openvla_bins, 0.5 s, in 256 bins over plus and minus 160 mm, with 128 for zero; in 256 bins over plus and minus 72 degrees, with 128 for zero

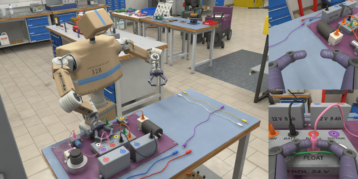R -148 278 1376, 58 52 -63, -81 33 -48, 6, tips 0 -10 129, 0 12 131. L 165 -24 1638, 8 82 -57, -100 7 -5, 26, tips 0 22 130, 0 -21 130. Base. Camera 906, -4 -90 -44

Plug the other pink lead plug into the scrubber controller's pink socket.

128 130 130 128 128 128 0 128 128 128 128 128 128 128 128 128 128 128 128 53 128 128 128 128 128 128 128 128 128
